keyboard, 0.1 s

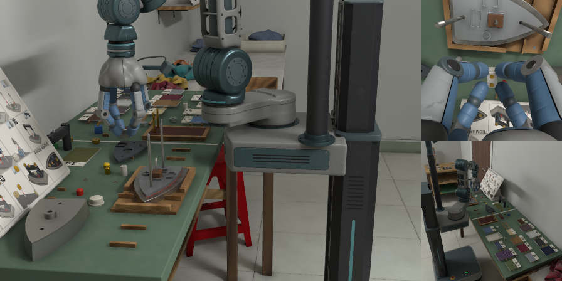R -198 345 1188, -1 100 -1, -75 -2 -66, 20, tips 0 -19 157, 20 0 157, 0 20 157, -19 0 157. Base. Camera 493, -1 31 95, 100 2 0

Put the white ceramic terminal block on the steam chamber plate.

> d15 r10 w5 e1 x15
